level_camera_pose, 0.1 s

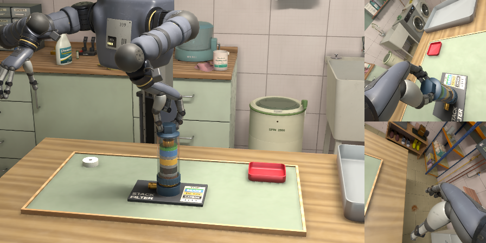R -509 452 1604, 0 100 0, -58 0 -81, 96, tips 15 -12 123, 21 106 124, 4 106 125, -13 107 122, -28 104 102. L -37 476 1348, 0 100 0, -83 0 -56, 31, tips 15 -24 124, 24 -69 125, 6 -70 125, -10 -42 56, -22 -41 52. Base. Camera 693, 0 33 95, 100 0 0
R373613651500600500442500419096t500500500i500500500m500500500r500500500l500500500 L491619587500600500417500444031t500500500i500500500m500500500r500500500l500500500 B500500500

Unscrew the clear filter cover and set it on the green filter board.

L491619587500600500417500444016t501479494i499511497m500510496l501500500
